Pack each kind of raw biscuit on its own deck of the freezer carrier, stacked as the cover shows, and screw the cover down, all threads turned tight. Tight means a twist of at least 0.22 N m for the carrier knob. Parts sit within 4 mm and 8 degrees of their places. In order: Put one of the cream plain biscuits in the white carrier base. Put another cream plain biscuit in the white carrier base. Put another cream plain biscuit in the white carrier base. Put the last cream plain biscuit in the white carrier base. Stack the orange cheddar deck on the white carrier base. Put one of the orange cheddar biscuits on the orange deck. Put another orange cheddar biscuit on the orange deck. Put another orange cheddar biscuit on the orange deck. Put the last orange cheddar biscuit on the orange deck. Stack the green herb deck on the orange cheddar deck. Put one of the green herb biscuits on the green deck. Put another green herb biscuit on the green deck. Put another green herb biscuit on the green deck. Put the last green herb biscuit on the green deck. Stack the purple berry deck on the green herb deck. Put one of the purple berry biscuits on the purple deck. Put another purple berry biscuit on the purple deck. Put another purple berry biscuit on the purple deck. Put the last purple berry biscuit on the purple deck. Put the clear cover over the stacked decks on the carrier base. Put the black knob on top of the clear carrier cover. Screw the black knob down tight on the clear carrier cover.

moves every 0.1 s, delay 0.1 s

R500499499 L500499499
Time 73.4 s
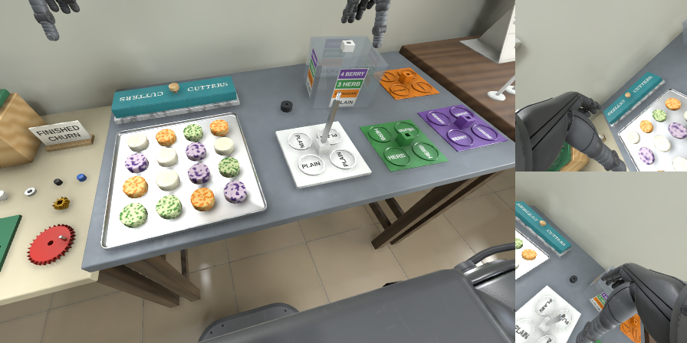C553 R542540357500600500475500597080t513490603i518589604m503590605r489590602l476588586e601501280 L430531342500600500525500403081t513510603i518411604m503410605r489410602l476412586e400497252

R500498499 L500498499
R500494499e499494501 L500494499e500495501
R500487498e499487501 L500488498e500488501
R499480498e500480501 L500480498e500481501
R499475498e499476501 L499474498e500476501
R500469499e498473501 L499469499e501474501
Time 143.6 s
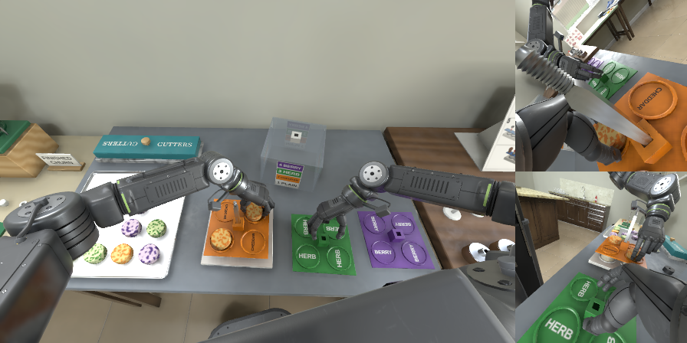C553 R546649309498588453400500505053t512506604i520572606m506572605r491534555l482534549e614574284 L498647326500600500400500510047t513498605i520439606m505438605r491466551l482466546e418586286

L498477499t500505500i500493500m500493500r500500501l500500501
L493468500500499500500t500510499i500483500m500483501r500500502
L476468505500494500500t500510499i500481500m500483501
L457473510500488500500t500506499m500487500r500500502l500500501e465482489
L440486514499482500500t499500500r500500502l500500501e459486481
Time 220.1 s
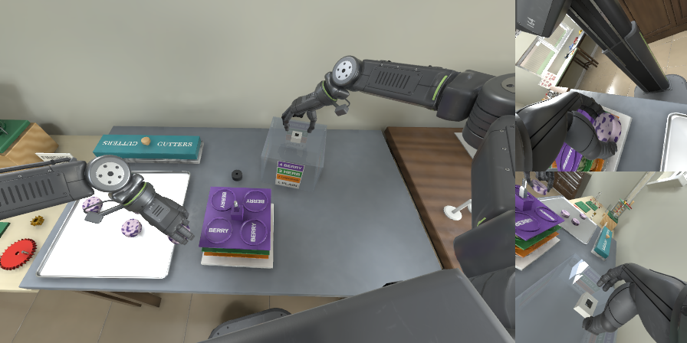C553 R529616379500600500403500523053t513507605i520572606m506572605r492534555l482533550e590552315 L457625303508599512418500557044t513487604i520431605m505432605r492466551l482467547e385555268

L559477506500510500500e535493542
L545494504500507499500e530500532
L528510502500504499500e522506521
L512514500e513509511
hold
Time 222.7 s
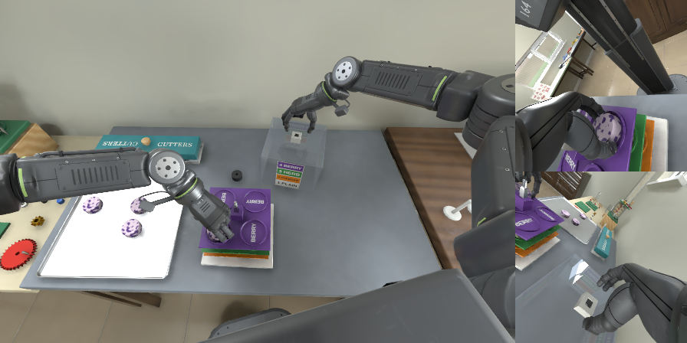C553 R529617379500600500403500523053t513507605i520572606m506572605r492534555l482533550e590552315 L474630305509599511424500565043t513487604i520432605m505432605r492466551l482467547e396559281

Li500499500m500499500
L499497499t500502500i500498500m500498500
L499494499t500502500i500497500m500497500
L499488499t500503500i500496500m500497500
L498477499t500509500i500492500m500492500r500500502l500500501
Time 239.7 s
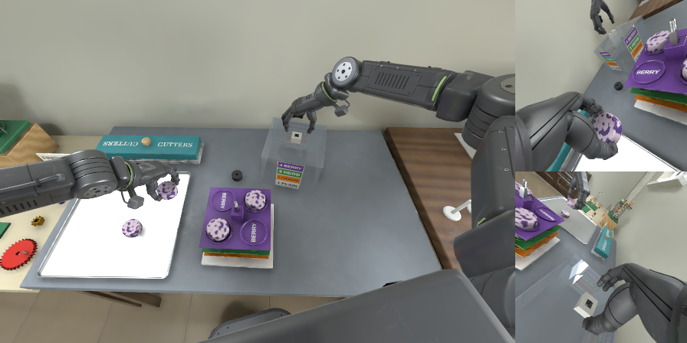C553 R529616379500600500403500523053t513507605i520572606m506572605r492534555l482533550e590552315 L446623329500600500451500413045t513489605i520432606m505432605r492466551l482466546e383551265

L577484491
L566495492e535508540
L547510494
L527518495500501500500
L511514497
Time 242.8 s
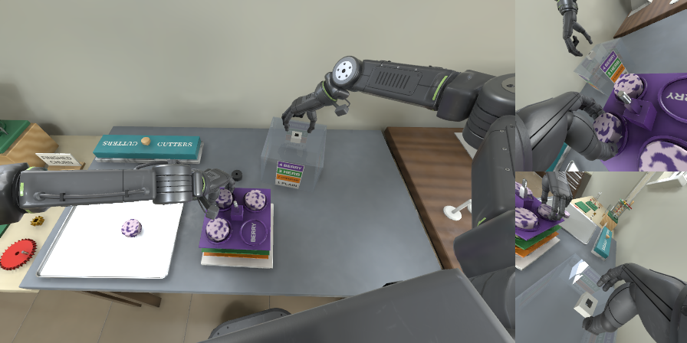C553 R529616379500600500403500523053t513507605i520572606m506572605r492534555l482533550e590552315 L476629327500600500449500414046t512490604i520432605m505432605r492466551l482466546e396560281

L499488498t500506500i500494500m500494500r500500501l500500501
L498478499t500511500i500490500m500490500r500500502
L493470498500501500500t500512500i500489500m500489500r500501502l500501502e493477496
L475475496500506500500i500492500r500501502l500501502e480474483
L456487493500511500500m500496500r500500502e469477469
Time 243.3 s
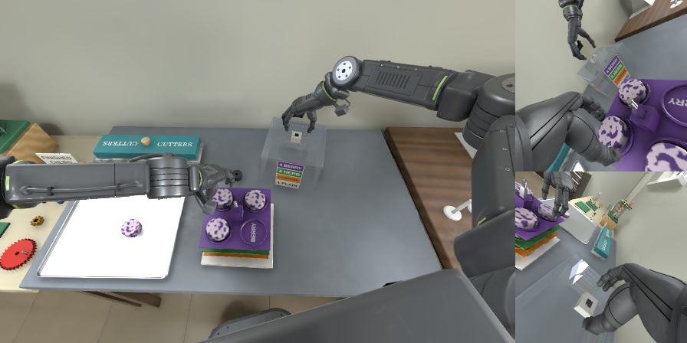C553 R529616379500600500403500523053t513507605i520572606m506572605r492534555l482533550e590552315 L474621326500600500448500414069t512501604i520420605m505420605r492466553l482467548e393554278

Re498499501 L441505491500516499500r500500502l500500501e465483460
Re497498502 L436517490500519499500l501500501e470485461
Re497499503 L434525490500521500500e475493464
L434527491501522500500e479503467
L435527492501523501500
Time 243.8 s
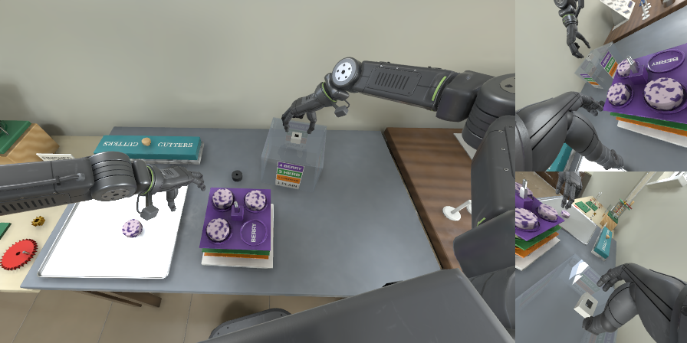C553 R529617379500600500403500522053t513507605i520572606m506572605r492534555l482533550e590552316 L449626323500600499428500431074t512504604i520418605m505418605r492466555l482467550e381549261

L435527492501524500500
L435528490500524500500
L436528490500523500500
L439529490501521500500
L444531491501519500500
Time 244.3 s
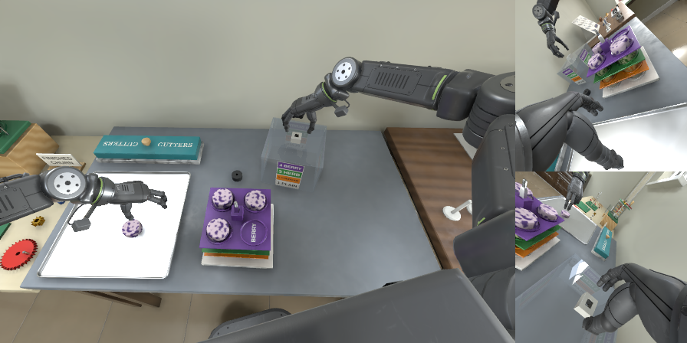C553 R529617379500600500403500522053t513507605i520572606m506572605r492534555l482533550e590552316 L420639319500600499409500459074t512504604i520418605m505418605r492466555l482467550e376561250

L458532493501514500500e505519505
L474530495500509501500
L488521497
L496510498500502501500
L500502499
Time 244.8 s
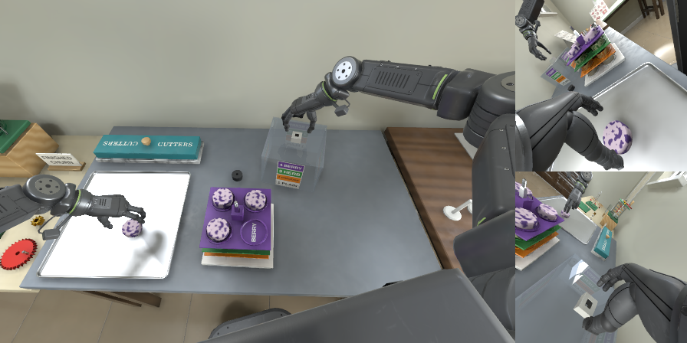C553 R529616379500600500403500523053t513507605i520572606m506572605r492534555l482533550e590551315 L406651317501600500403500475074t512504604i520418605m505418605r492466555l482467550e378567251

hold
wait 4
L501499500
hold
hold
hold
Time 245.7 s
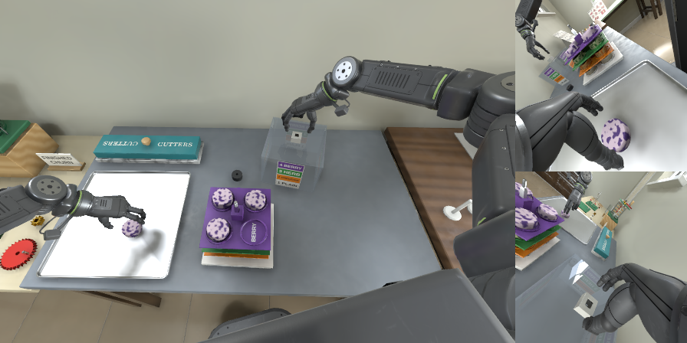C553 R529616379500600500403500522053t513507605i520572606m506572605r492534555l482533550e590551316 L406651317500600500403500475074t512504604i520418605m505418605r492466555l482467550e378567252

L500507499t500496500i500503500m500503500
L500515498t500494500i500505500m500505500
L500520498i500505500m500505500
L501519499t500495500i500505500m500505500
L501512499t500495500i500505500m500505500
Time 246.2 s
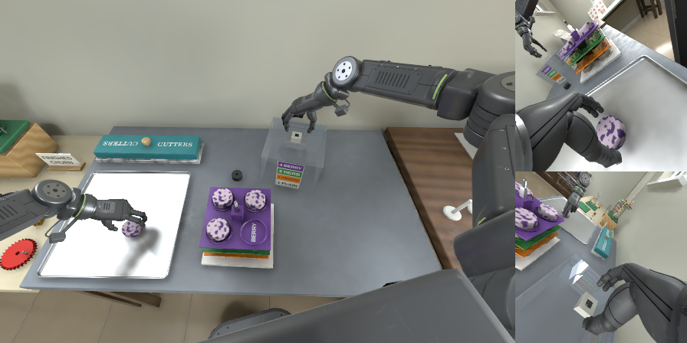C553 R529616379500600500403500523053t513507605i520572606m506572605r492534555l482533550e590551316 L406657317501600500403501475063t513498604i520423605m505423605r492466555l482467550e380571253

L500506499t500494500i500505500m500505500
Lt500495500i500505500m500505500
Lt500495500i500505500m500505500
Lt500495500i500505500m500505500
Li500505500m500505500
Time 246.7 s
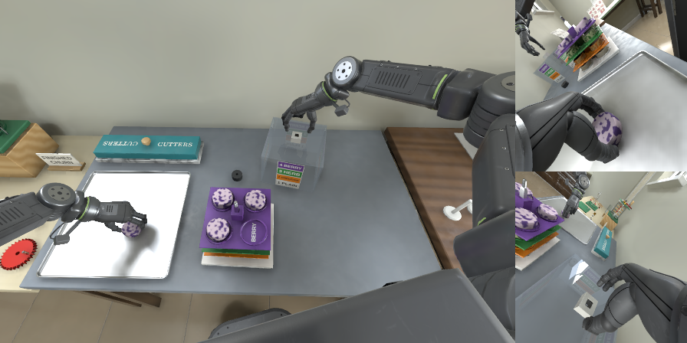C553 R529616379500600500403500523053t513507605i520572606m506572605r492534555l482533550e590551316 L406659317500600500403500475049t512492604i520430605m505430605r492466555l482467550e380572254

Lt500498500i500501500m500501500
Lt500495500i500501500m500501500r500500499l500500499
Lr500500498l500500498
Lt500494500i500502500m500502500
L501496499i500503500r500500498
L501483499r500499498l500499499
L501466499t501496500l500499499e492480493
L503446498l500499499e488470488
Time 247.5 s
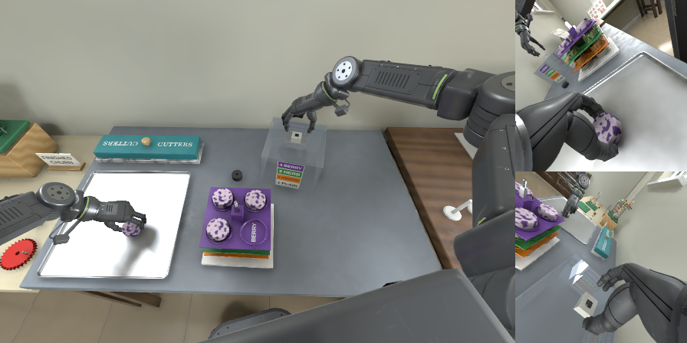C553 R529616379500600500403500522053t513507605i520572606m506572605r492534555l482533550e590551315 L406656317500600500403500475047t512490605i520431605m505431605r492466552l482467547e379569252

L509434496500501500500e487465483
L524435491e489469483
L542444486500502500500e492475485
L558461480e496482493
L569475477500502499500t500495500i499503500m500503500r500500499e500487503
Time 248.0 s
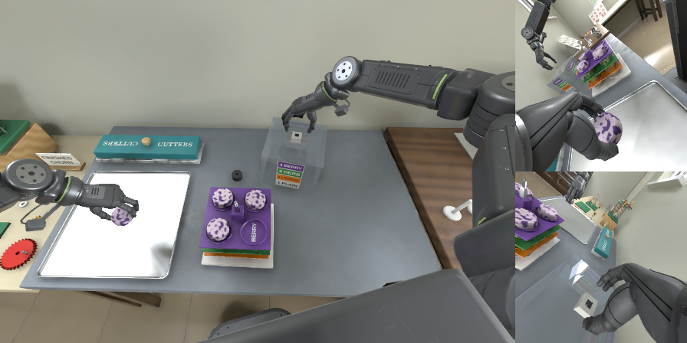C553 R529616379500600500403500522053t513507605i520572606m506572605r492534555l482533550e590552316 L415630314499600500403500476046t513490605i520432605m505431605r492466552l482466547e374556245

L574484476500502499500
L576488475500502499500
L576489475500502499500
L576488474500502499500
L576488474499503499500e520493543
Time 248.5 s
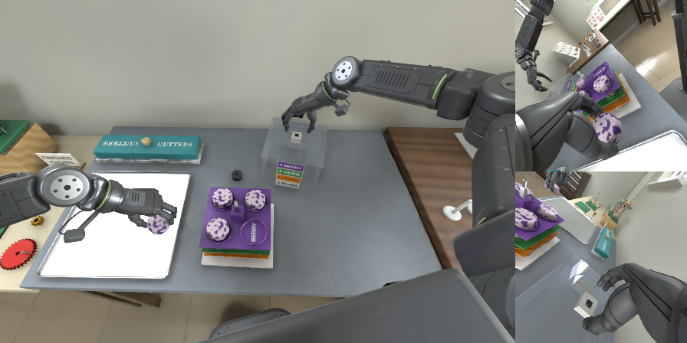C553 R529616379500600500403500523053t513507605i520572606m506572605r492534555l482533550e590551316 L447624304499600501402499479045t513489605i519432605m505432606r492466551l482466547e377552254

L576488475e526492550
L577489480500502499500e535495556
L577488488500502498500e543499559
L575490504500502498500
L569495518
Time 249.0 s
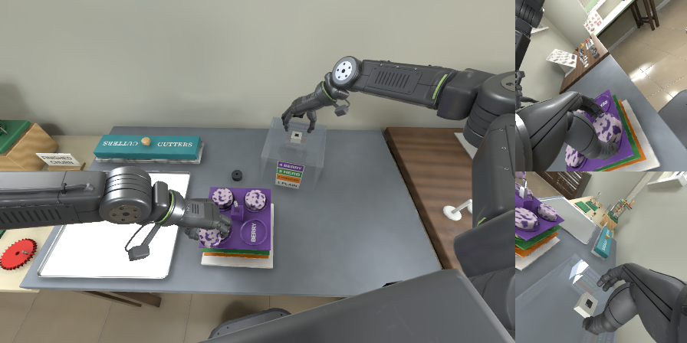C553 R529616379500600500403500523053t513507605i520572606m506572605r492534555l482533550e590551316 L479619297499600500402499482044t513489605i519432605m505433606r492466551l482466547e392550277

L551509521500501499500
L532521515
L515520507
hold
Lt499495499i501503500m500502499
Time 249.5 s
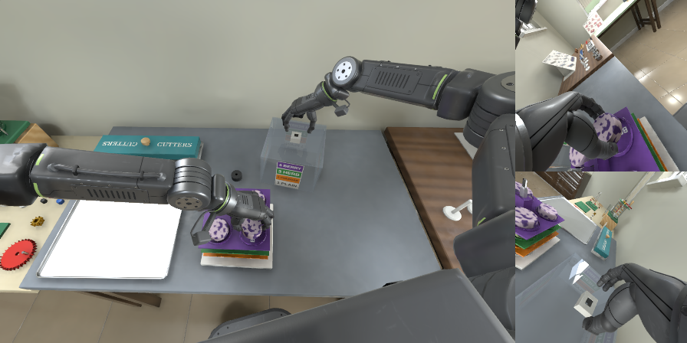C553 R529617379500600500403500523053t513507605i520572606m506572605r492534555l482533550e590551315 L496624304500600500401500483044t513489605i519433605m505433606r492466551l482466547e404556287

hold
hold
L500507500
L499514500
L499516499
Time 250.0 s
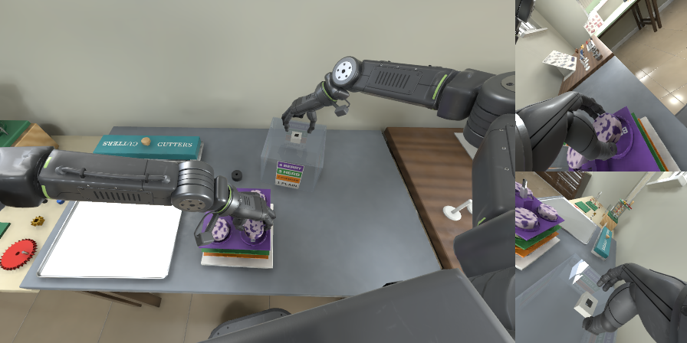C553 R529617379500600500403500523053t513507605i520572606m506572605r492534555l482533550e590551315 L497626304500600500401500483043t512488604i520433606m505433605r492466551l482466547e405558288

L499513498
hold
hold
Lt502496500i499503500m500503500
hold
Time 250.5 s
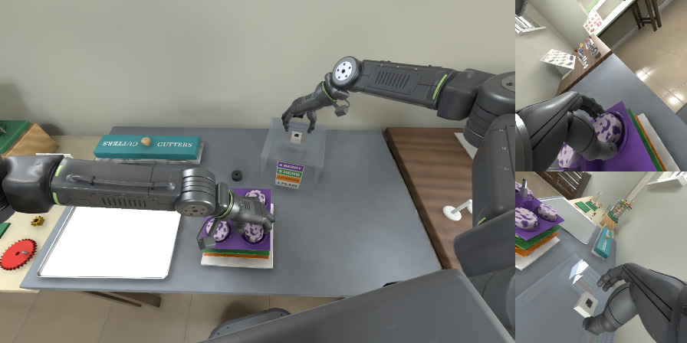C553 R529617379500600500403500522053t513507605i520572606m506572605r492534555l482533550e590551315 L497630304500600500401500483043t512488604i520433606m505433605r492466551l482466547e405560287

hold
hold
L499500498
hold
L498500497
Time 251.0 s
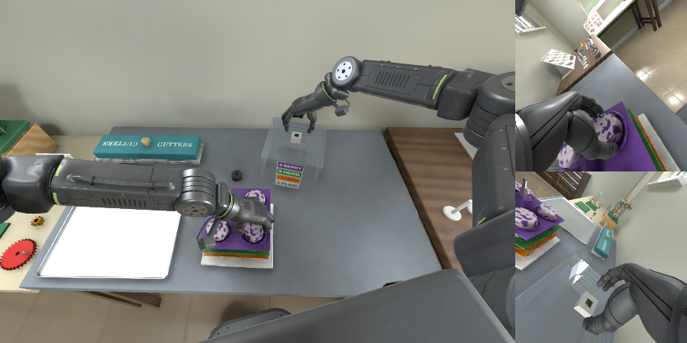C553 R529617379500600500403500523053t513507605i520572606m506572605r492534555l482533550e590551315 L496630304500600500401500483043t513488604i520434606m505434605r492466551l482466547e405560287

hold
hold
hold
L500499499t500497500i500502500m500501500
L500498499t500499500i500501500
Lt500501500i500499500m500499500
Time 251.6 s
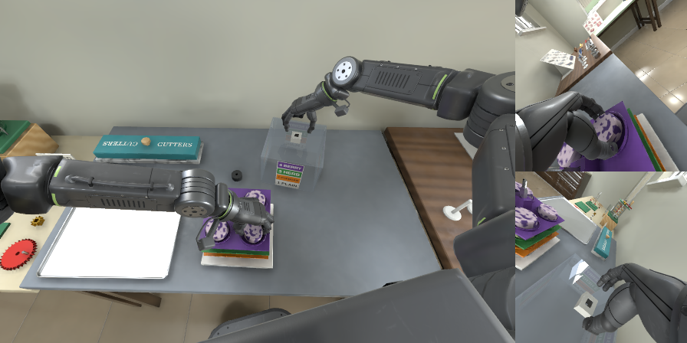C553 R529617379500600500403500523053t513507605i520572606m506572605r492534555l482533550e590551315 L496630304500600500401500483043t513489605i520434606m505433605r492466551l482466547e405560287

L499498499t500501500i500498500m500498500
L499494498t500502500i500497500m500497500
L499488498t500503500i500497500m500497500e500490501
L498477499t500506500i500494500m500494500r500500501e497482500
L495469503t500510500i500490500m500490500r500500502l500500501e496476499
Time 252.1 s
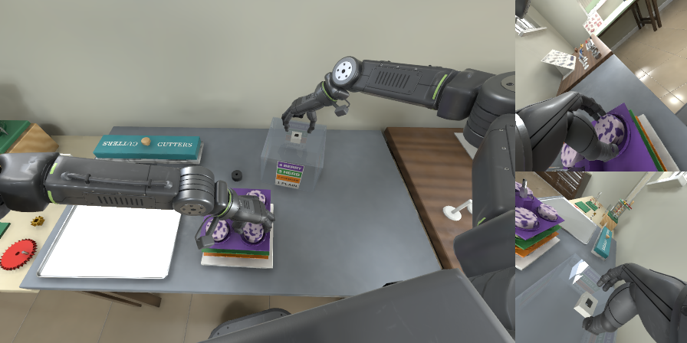C553 R529617379500600500403500522053t513507605i520572606m506572605r492534555l482533550e590551315 L496626304500600500401500483051t513492605i520429606m505429605r492466551l482466547e404557287

L483469516500496500500t500512500i500488500m500488500r500501502l500501502
L469476530500491500500r500501502
L458488542500487500500r500500502l500501502
L452500547500484500500r500500502
L450508549500483500500e484504486
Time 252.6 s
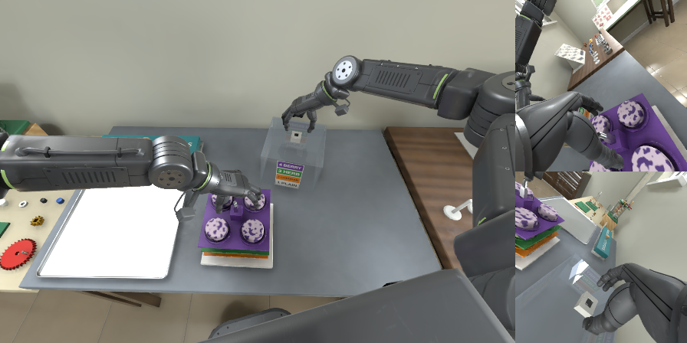C553 R529616379500600500403500523053t513507605i520572606m506572605r492534555l482533550e590551315 L483617318500600500405500470074t513504605i520417606m505418606r492466554l482467549e397550282

L449511550501482500500l501500501
L450511550501481500500
L450511549501480500500
L450511550501480501500
L450511550501480501500e501508500
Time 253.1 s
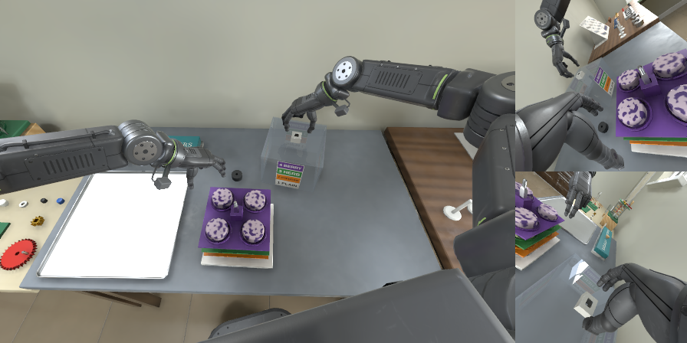C553 R529616379500600500403500523053t513507605i520572606m506572605r492534555l482533550e590551315 L461622340501600500417500444075t513504605i520417606m505418606r492466555l482467550e392554277

L451516549501481501500e506511505
L454522546501481500500e510516508
L462535538501483500500e514524510
L472546527501485501500e517529510
L484549515501489501500e517529509
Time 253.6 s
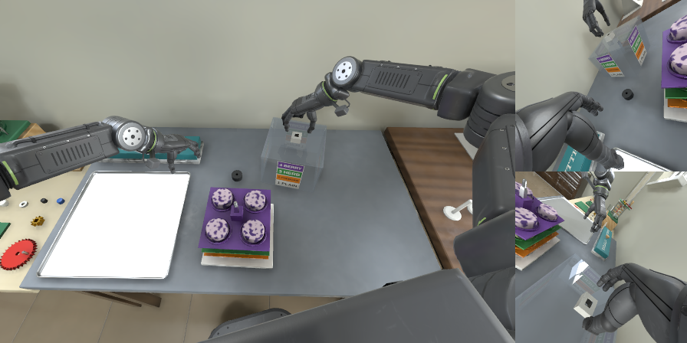C553 R529617379500600500403500523053t513507605i520572606m506572605r492534555l482533550e590551315 L443634358501600500435500424075t513504605i520417606m505418606r492466555l482467550e396562280

L494543506501493501500
L499528500
hold
hold
hold
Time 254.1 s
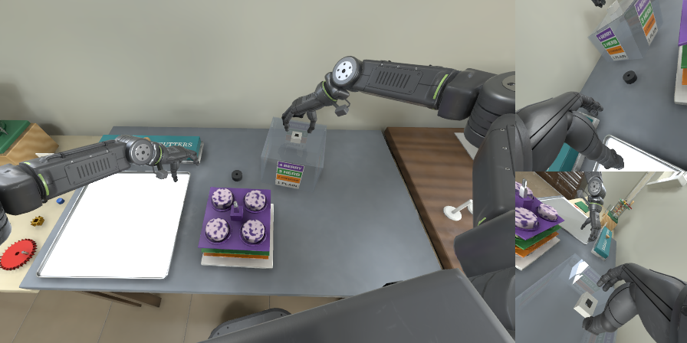C553 R529616379500600500403500523053t513507605i520572606m506572605r492534555l482533550e590551315 L441646360500600500439500420075t513504605i520417606m505418606r492466555l482467550e399568281

hold
hold
L501499499
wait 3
R499507498t500503500i500498500m500497500
R499515499t500505500i500496500m500495500
